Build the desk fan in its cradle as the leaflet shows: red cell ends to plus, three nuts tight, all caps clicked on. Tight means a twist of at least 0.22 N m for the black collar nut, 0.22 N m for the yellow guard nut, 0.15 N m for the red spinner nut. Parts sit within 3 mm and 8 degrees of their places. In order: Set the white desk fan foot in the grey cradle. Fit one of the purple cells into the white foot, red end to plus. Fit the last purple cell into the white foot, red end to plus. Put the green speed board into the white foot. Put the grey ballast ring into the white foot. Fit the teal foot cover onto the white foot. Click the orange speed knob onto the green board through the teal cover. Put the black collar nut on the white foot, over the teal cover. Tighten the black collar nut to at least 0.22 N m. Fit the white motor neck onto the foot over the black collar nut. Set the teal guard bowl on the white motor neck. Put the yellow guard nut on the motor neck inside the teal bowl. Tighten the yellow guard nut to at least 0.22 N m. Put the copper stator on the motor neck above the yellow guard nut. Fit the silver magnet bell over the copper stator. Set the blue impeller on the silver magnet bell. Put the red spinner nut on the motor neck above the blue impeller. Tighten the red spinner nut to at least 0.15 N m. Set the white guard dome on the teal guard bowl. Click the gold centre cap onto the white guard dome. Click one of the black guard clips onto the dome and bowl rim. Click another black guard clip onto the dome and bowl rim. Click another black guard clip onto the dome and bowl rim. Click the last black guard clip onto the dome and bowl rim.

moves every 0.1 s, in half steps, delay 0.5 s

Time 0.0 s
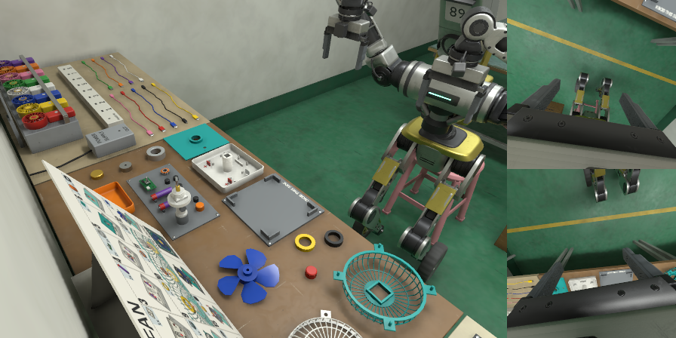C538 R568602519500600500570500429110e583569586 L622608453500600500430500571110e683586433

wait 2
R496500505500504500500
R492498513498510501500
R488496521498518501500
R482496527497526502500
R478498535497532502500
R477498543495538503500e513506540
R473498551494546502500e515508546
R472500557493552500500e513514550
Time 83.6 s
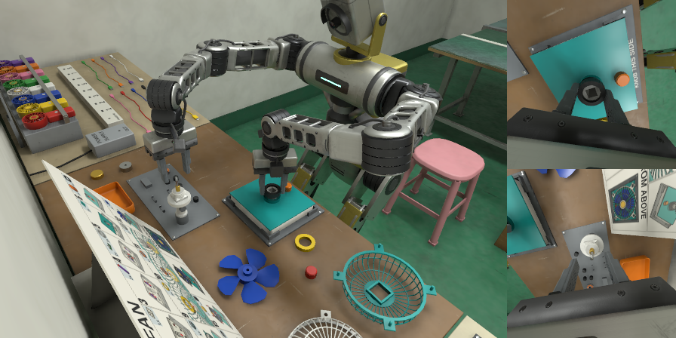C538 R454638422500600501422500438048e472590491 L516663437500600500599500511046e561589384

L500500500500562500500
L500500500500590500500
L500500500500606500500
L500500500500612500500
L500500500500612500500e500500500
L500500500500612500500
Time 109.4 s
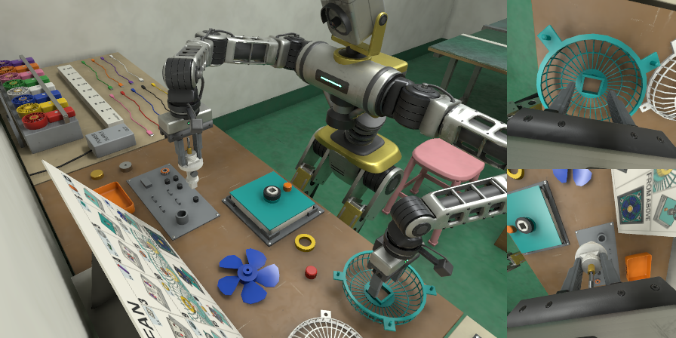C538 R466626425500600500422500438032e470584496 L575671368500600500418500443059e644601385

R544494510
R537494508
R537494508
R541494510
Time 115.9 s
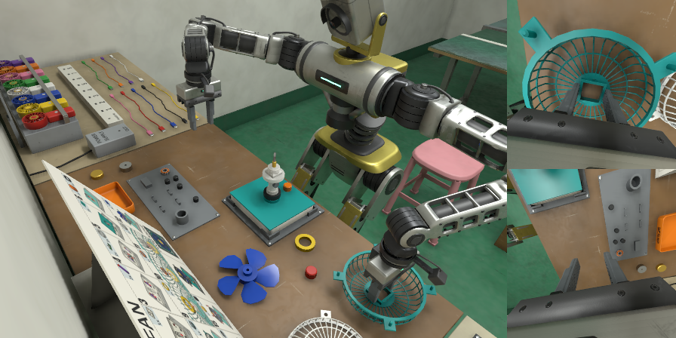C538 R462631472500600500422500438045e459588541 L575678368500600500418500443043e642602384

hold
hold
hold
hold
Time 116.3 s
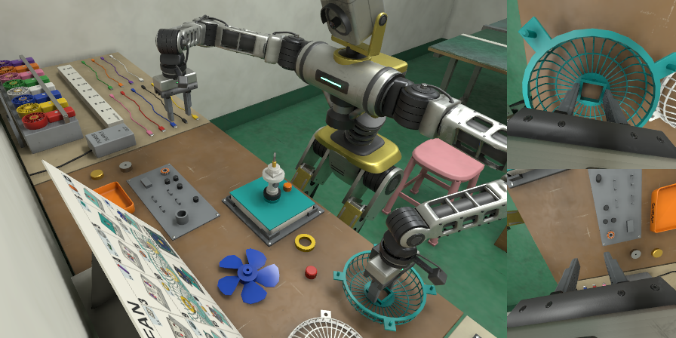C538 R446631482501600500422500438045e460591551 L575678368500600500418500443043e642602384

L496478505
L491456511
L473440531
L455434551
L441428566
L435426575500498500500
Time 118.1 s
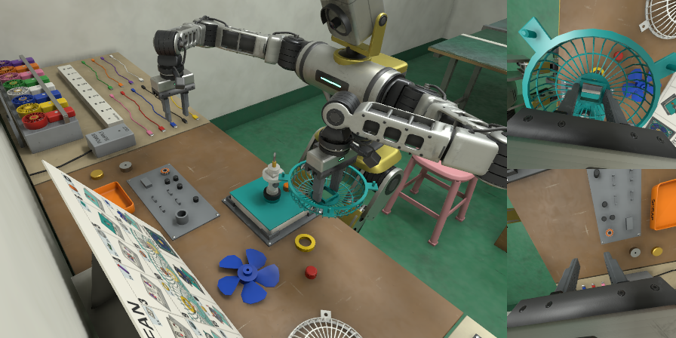C538 R445632483500600500422500438045e460592552 L542635407500600499419500441043e605585373

L462490547e445478519
L460496548501498502500e445484522
L452500556e433482530
L445504564
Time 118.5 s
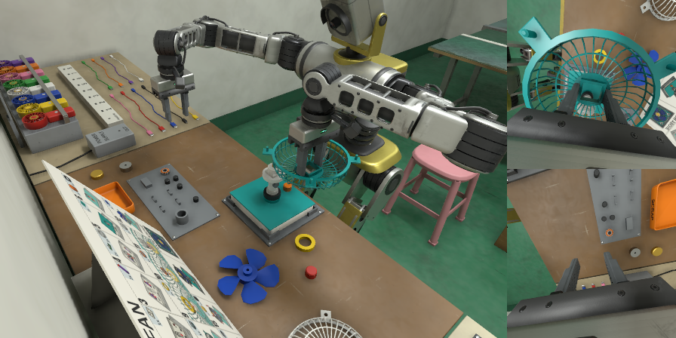C538 R445632483500600500422500438045e460592552 L533626416500600500420500440043e592579375

L455514551500498500500
L471522532
L488516514
hold
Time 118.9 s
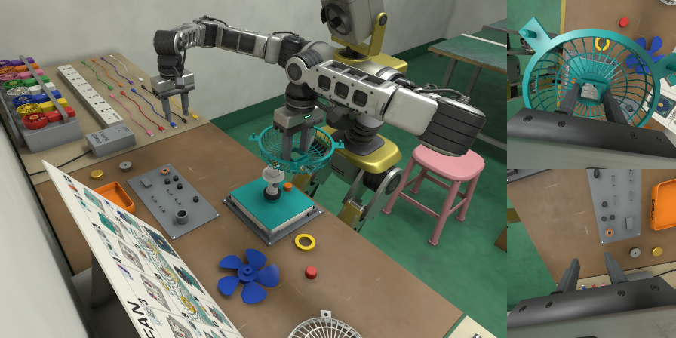C538 R445632483500600500422500438045e460592552 L526623425500600499420500440043e580573380

hold
hold
L500512500
L500524500
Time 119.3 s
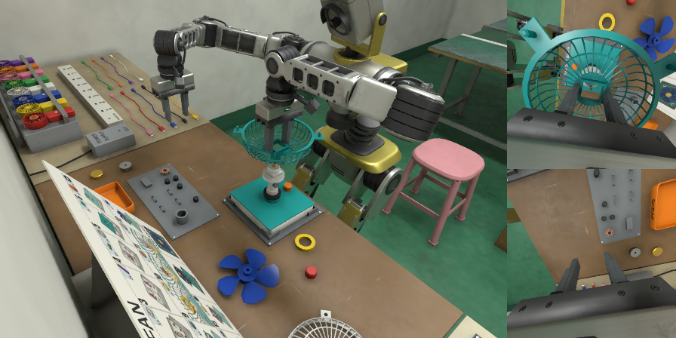C538 R445632483500600500422500438045e460591552 L516626437500600500421500438043e567572386

L499538498
L499546498
L500546500
L500536500
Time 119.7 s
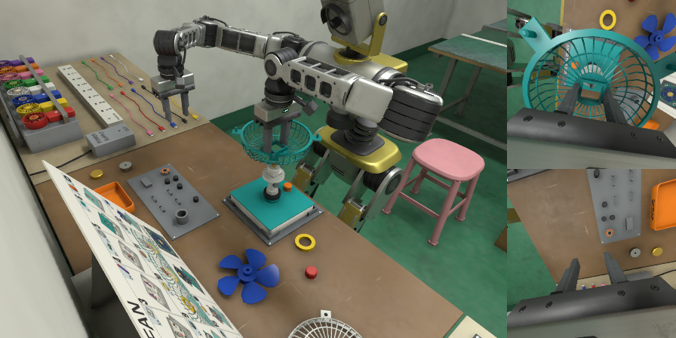C538 R445632483500600500422500438045e460591552 L516627437500600500421500439043e566572386

L500520500
L500506500
hold
hold
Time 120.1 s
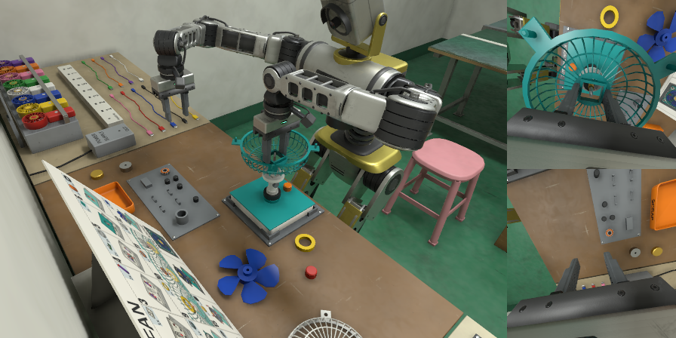C538 R445632483500600500422500438045e460591552 L515634437500600500421500439043e565576385

L500500500
hold
L500504500
L500508500
L500510500
L500510500
L500510500
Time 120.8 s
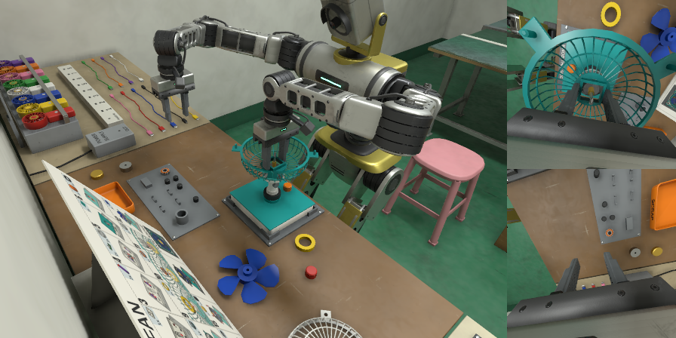C538 R445632483500600500422500438045e460591552 L515639437500600500421500439043e565578385

L500510500
L500510500
L500510500
L500510500
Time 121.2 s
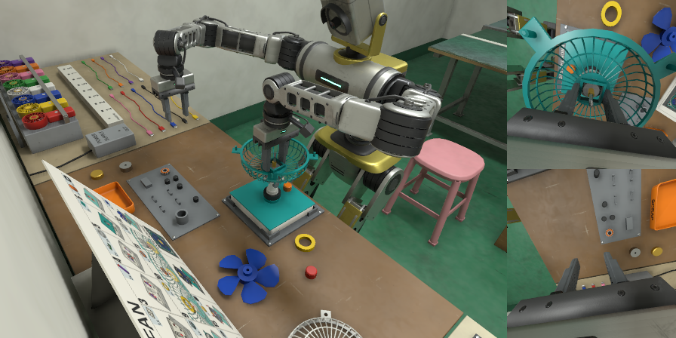C538 R445632483500600500422500438045e460591552 L515641437500600500421500439043e564579384

L500510500
L500508500
L500510500
hold
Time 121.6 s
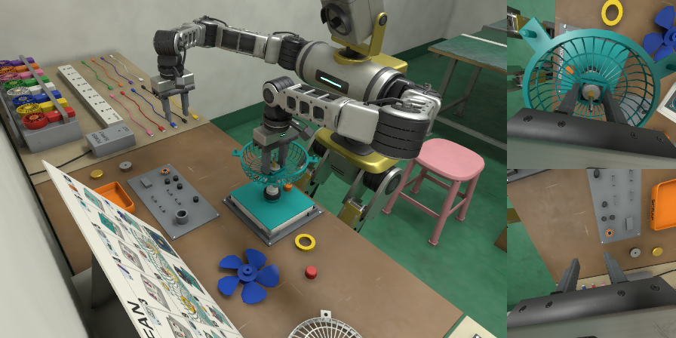C538 R445632483500600500422500438045e460591552 L515643437500600500421500439043e564580384

L500504500
hold
hold
hold
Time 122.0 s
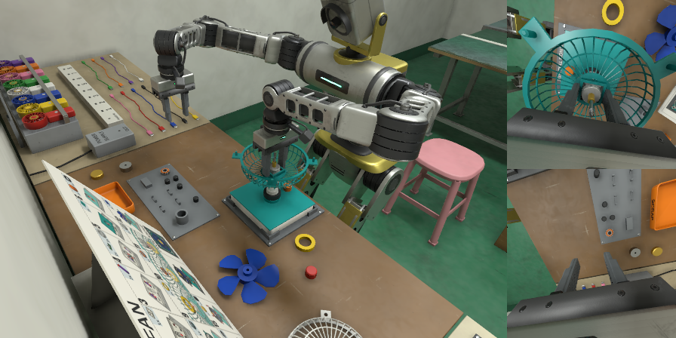C538 R445632483500600500422500438045e460591552 L516645437500600500421500439043e564581384

L500500500500500500515
L500500500500500500509
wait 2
L500496500
L500476500
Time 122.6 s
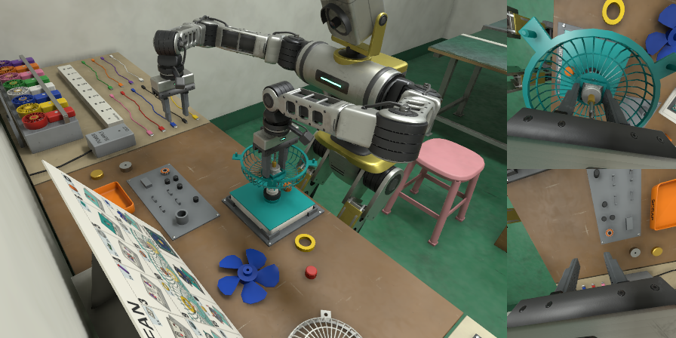C538 R445632483500600500422500438045e460591552 L516646437500600500421500439043e564582384

L502454499500498500500
L504436492500482500500
L510434483500462500500e529460499
L518456473500438500500e537466493
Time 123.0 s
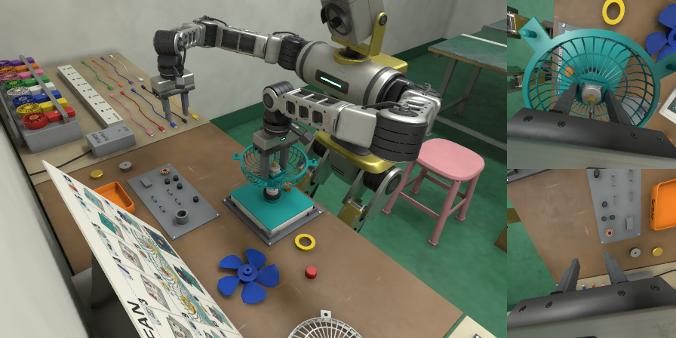C538 R445632483500600500422500438045e460591552 L516646437500600500421500439052e564582384

L523482464500418500515e545478488
L524496458500410500500
L523498459500408500500
L526498460500402500500
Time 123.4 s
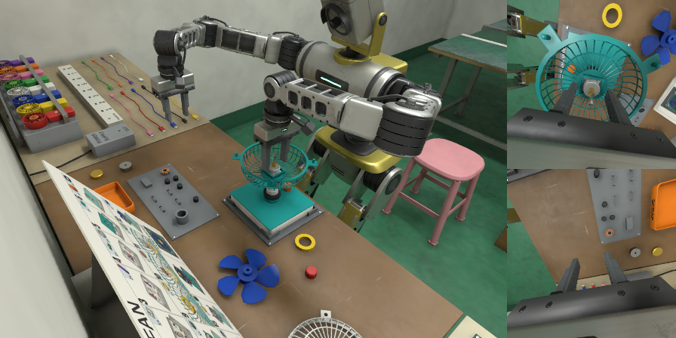C538 R445632483500600500422500438045e460591552 L516637436500600500424500435052e566578384

L528498456500396500500
L530498452500394500500e555488491
L530498452500394497500e553488492
L528500453500394497500e551494493
